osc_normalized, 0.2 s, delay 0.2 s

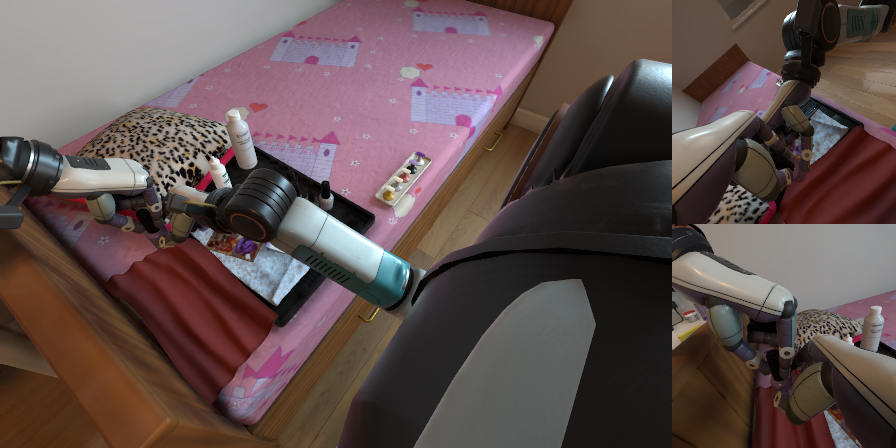R 515 -113 191, 36 69 -63, 89 -46 0, 2, tips 13 36 120, 15 73 123, 7 33 70, -8 29 64, -17 31 57. L 516 -112 223, -7 4 -100, 17 98 3, 0, tips 8 -35 120, 18 -60 122, 7 -32 70, -8 -29 64, -17 -31 57. Camera 117 -58 614, 36 -47 -81, -79 -61 0

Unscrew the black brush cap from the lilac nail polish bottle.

[0.000, 0.000, 0.000, 0.000, 0.000, 0.000, 1.00, 0.001, -0.006, 0.004, 0.000, 0.000, 0.000, 0.000, 0.000, 0.000, 0.000, 0.000, 0.000, 0.000, 0.000, 0.000, 0.000, 0.000, 0.000, 0.009, -0.002, 0.005, 1.00, 0.000, 0.000, 0.000, 0.000, 0.000, 0.000, 0.000, 0.000, 0.000, 0.000, 0.000, 0.000, 0.000, 0.000, 0.000]
